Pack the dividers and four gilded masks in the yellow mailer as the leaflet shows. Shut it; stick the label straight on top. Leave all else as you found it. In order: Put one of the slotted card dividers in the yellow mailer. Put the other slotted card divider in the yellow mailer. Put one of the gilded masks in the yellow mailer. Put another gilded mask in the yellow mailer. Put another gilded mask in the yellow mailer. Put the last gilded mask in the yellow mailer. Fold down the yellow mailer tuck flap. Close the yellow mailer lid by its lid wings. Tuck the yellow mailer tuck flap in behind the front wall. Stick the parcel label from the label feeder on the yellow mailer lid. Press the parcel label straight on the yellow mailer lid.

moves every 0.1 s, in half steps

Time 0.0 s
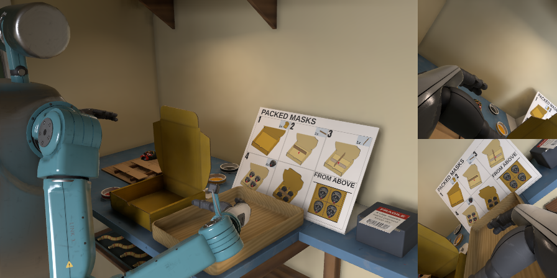C517 R500613473452510587586526545096t515488623i521606624m504606625e436624399 L403588595588513454454495411096t515512623i521394624m504394625e327627543

hold
R500496500 L500496500
R500486500e502484490 L500486500e483482502
R500472500e502466484 L498472498e473464502
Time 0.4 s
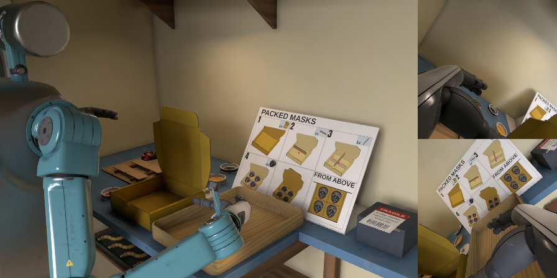C517 R500611473452510587586526545096t515488623i521606624m504606625e436623398 L403586595588513454454495411096t515512623i521394624m504394625e326626543

R498460500e502454484 L497460497e471450502
R498452498e504452484 L498452500e474446504
R500446500500500500500e506450485 L500446500e477444509
R500448500e505452487 L500448500e482446508
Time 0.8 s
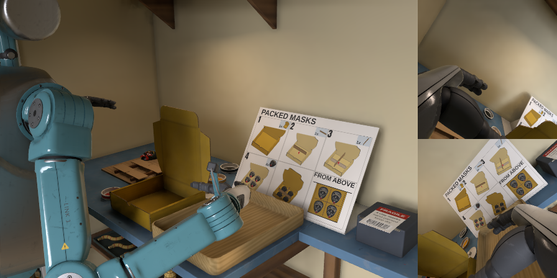C517 R500600473452510587586525545096t515488623i521606624m504606625e437613395 L402576595588513454454496411096t515512623i521394624m504394625e321615544

R500454500e502454490 L500454500e485450503
R500458500e502456492 L500458500500500498500e487452501
R500460500e501456494 L500460500e490454500
R500460500e501456494 L500460500e490454500
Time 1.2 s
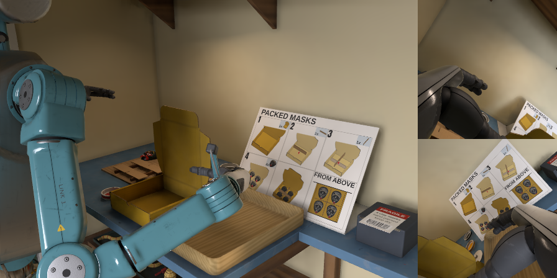C517 R500591473452510587586525545096t515488623i521606624m504606625e438604393 L402567595588512454454496411096t515512623i521394624m504394625e318604545

R500458500e502456492 L500458500e491452502
R500458500e502456492 L500458500e491452504
R500460500e501456494 L500460500e491452502
R500462500e501456496 L502462500e492452500
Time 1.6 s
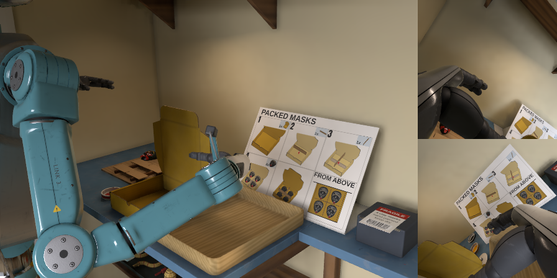C517 R500583473452510587586525545096t515488623i521606624m504606625e439594391 L402558595588512454454496411096t515512623i521394624m504394625e316594545

R500460500e501454494 L502458500e491450502
R500458500e501454494 L500458502500500502500e489450502
R502458500e501454494 L500460502e489450502
R502466500e501454494 L500466500e488452497
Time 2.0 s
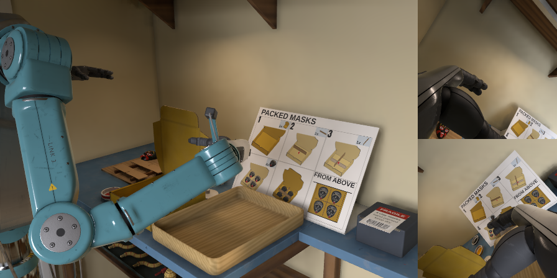C517 R500574473452510587586525545096t515488623i521606624m504606625e439585390 L402549595588513454454496411096t515512623i521394624m504394625e314584546

R500476500e499462496 L500476500e487460495
Re499480496 Le488476497
R500498500
hold
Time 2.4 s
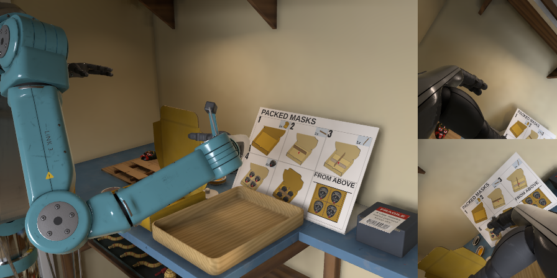C517 R500572473452510587586525545096t515488623i521606624m504606625e439580389 L402548595588513454454495411096t515512623i521394624m504394625e312578545

hold
L500498500
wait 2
Ri501500500
Rm501500500
Ri502500500m502500500
hold
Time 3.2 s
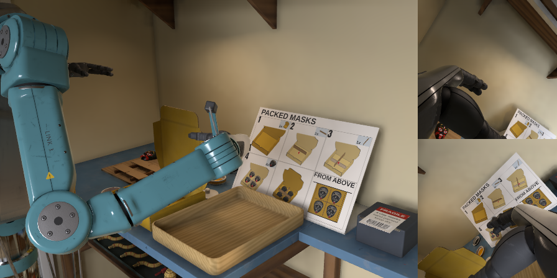C517 R500572473452510587586525545096t515488623i523605624m505606625e439580389 L402547595588513454454496411096t515512623i521394624m504394625e312578545

hold
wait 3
B500500498
B500501490
B499503478
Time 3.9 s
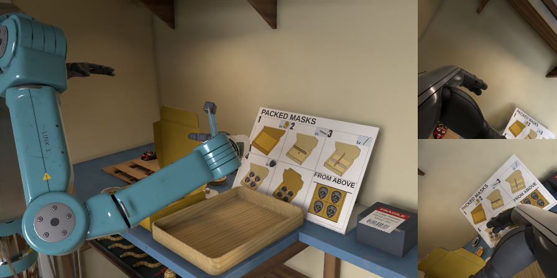C517 R500572471453510588587525543096t515488623i523606624m506606625e438580389 L405547595587513452452496412096t515512623i521394624m504394625e313578546

B499505465
B499506453
B499507443
B499508435
